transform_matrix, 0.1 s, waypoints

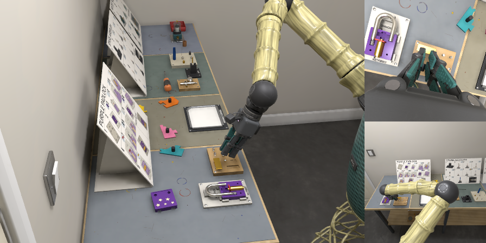R 614 -12 81, 41 8 -91, 20 -98 0, 11. Base. Camera 679 1080 930, 7 -83 -56, -100 -8 -1
matrix: 0.889 0.200 0.411 0.614 0.182 -0.980 0.084 -0.012 0.419 0.000 -0.908 0.081; gripper: 0.011
base: 0.000 0.000 0.000

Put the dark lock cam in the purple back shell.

matrix: 0.887 0.192 0.421 0.630 0.172 -0.981 0.085 0.069 0.430 -0.003 -0.903 0.082; gripper: 0.007
base: -0.001 0.000 -0.001
